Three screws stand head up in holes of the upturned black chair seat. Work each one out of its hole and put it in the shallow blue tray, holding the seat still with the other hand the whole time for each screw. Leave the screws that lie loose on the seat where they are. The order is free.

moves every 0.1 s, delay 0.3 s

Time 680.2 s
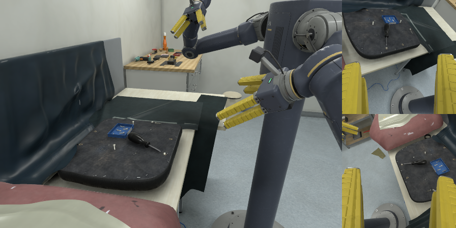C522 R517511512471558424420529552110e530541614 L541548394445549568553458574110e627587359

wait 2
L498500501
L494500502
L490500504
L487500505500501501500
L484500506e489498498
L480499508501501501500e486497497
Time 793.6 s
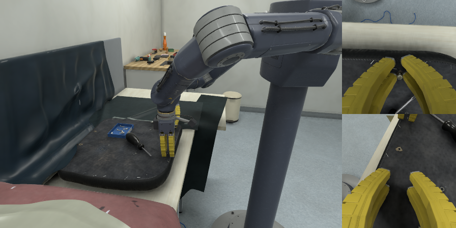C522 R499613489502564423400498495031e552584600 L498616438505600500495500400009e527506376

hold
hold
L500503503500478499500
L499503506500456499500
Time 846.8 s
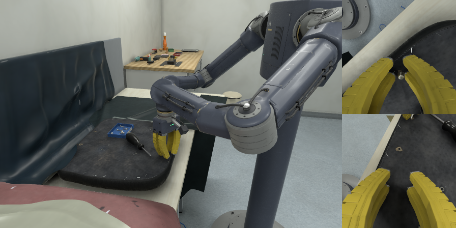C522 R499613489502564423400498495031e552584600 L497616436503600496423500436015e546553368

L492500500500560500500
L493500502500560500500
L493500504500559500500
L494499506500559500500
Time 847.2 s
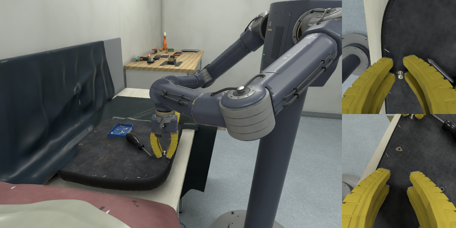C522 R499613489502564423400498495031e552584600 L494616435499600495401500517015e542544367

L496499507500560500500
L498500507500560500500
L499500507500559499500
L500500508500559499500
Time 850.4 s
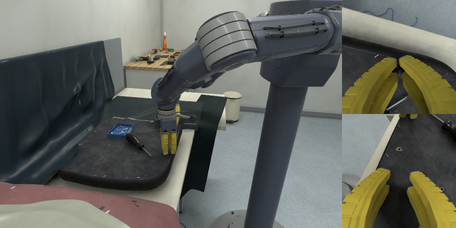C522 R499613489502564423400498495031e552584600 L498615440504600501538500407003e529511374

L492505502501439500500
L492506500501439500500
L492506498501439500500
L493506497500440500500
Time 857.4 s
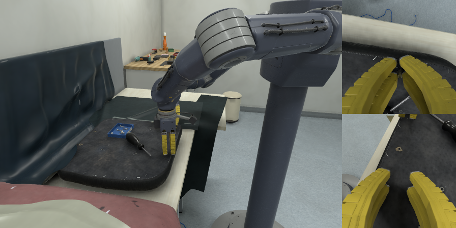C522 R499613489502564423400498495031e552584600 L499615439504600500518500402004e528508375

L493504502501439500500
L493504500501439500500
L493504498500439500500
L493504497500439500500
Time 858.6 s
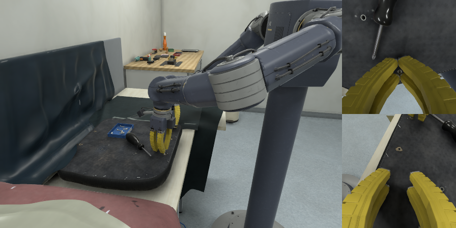C522 R499613489502564423400498495031e552584600 L491614440495600501529500596000e536530368

L506505494500439500500e507517499
L507505495500439500500
L508505496499439500500
L508504497499439499500
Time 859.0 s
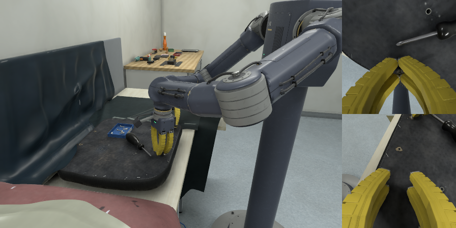C522 R499613489502564423400498495031e552584600 L491615436496600497444500583000e539537367

L509504499499440499500
L509504500499440499500
L508505502500442499500
L507505502500448499514
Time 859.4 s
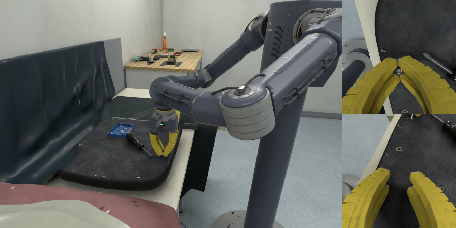C522 R499613489502564423400498495031e552584600 L494615435499600495400499509000e543545367

L506504502499465499500
L504504501499481499500
hold
hold
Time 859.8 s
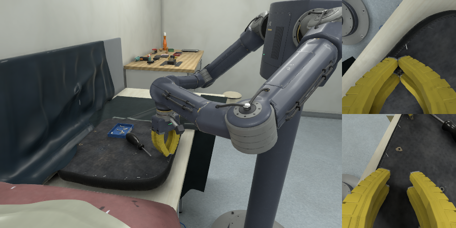C522 R499613489502564423400498495031e552584600 L497615436503600497426500432000e546554368

L500500500500499500500
hold
hold
hold
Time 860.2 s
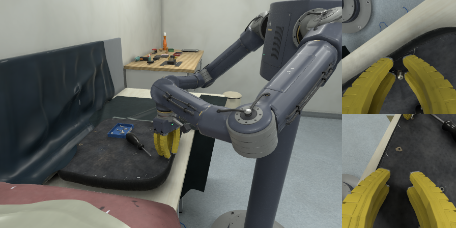C522 R499613489502564423400498495031e552584600 L498616436504600497439500421015e547556369

L497501498500522500500
L495501496500544500500
L493500496500555500500
L493500498500558500500
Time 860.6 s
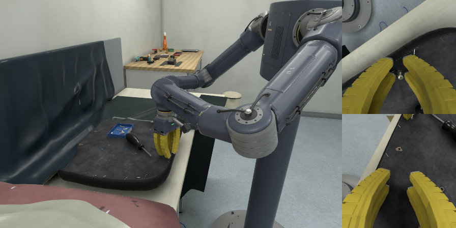C522 R499613489502564423400498495031e552584600 L498616436504600497430500429015e547555369

L492499499500559500500
L492499501500560500500
L492500502500560500500
L493500504500559500500
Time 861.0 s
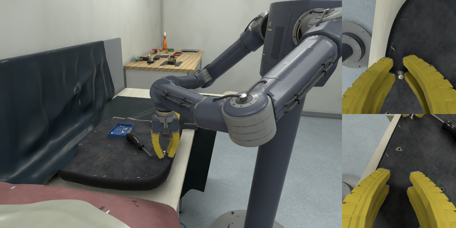C522 R499613489502564423400498495031e552584600 L495616435500600495400500494015e544548367

L494500505500559500500
L496500507500560500500
L498500507500560499500
L499500508500559499500
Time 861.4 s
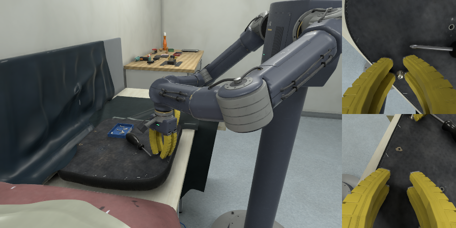C522 R499613489502564423400498495031e552584600 L492616436495600497442500581015e539537367

L500500508501559500500
L502500507501559500500
L503499506500559500500
L504500505500560500500
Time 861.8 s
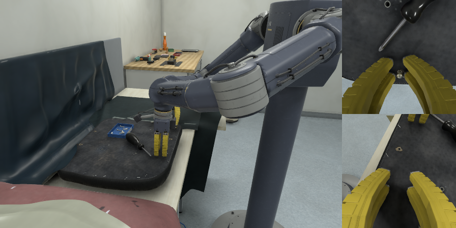C522 R499613489502564423400498495031e552584600 L491616439495600500516501599015e537532368

L506500504500560499500e493480504
L507500502500560499500e492480505
L507499501500560500500e493481505
L507500500500559500500
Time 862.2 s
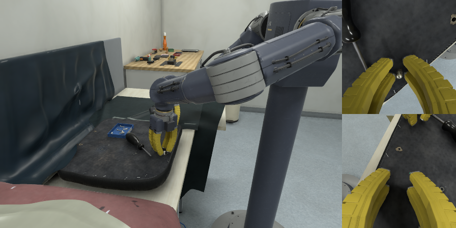C522 R499613489502564423400498495031e552584600 L493616442497600504587501549015e534525369

L507500498500559499500
L506500496500560499500
L505500494500560499500
L504500494500559499500
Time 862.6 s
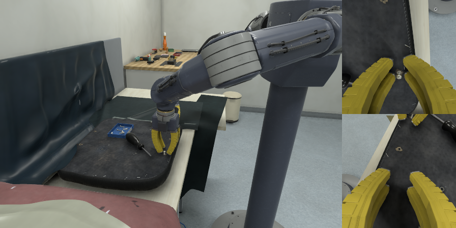C522 R499613489502564423400498495031e552584600 L496616442501600505593501464015e531517371

L502500494500556500500
L501500494500550500485
L501500495499535500500
L500500497499518500500
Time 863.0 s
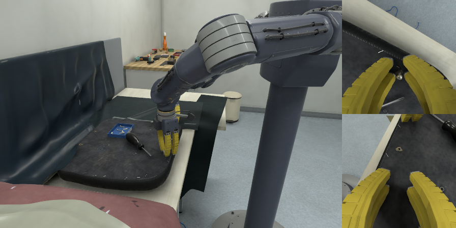C522 R499613489502564423400498495031e552584600 L498616439505600501521500402015e528508375

L499500499
L499500500500501499500
L499501500
L499502500500500500500
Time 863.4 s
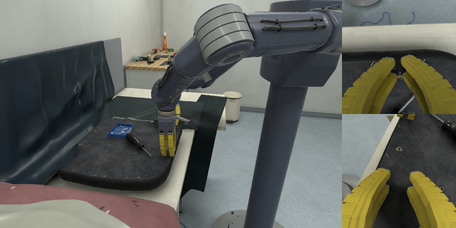C522 R499613489502564423400498495031e552584600 L499615438505600499487500401008e527506376

hold
hold
L499504503500478500500
L498504506500455500500
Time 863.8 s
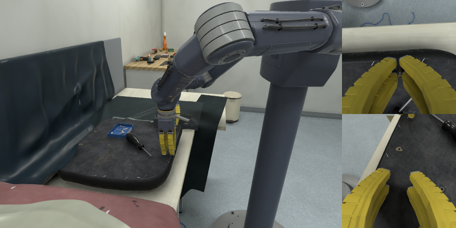C522 R499613489502564423400498495031e552584600 L499615438505600499487500401003e527505376

L496504507501444500500
L495505506501441500500
L494506505501440500500
L493505503501440500500
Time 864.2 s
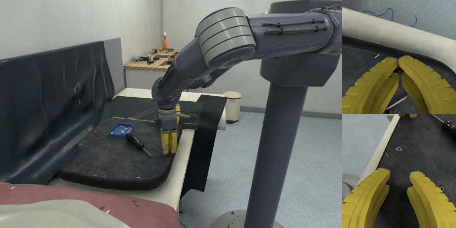C522 R499613489502564423400497495031e552584600 L499614440504600500528499404000e528507375

L493505502501439500500
L492505500501439500500
L493505499501439500500e506518495
L493505497500438500500
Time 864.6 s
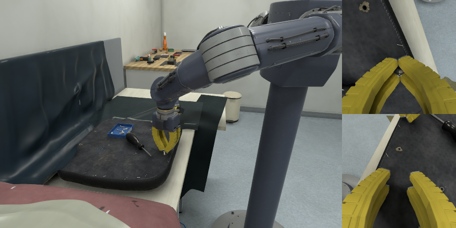C522 R499613489502564423400498495031e552584600 L496614442501600504592500460000e530515372

L494505495500438500500
L495505494501439500500
L497505493501439500500
L498505492500439500500
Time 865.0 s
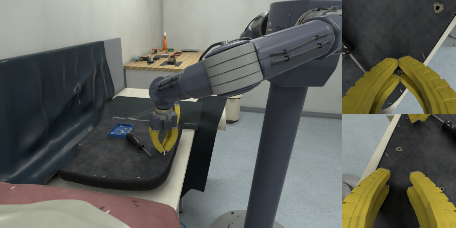C522 R499613489502564423400498495031e552584600 L493614442497600504588500547000e532521370

L500505492500439500500
L501504492500439500500
L503505492500439500500
L504505493499439500500
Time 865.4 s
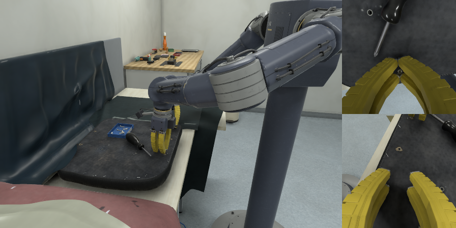C522 R499613489502564423400498495031e552584600 L491615439495600501519500598000e536529368

L505505494499439500500
L506504494499439500500
L507504495499439500500
L508504497499439500500
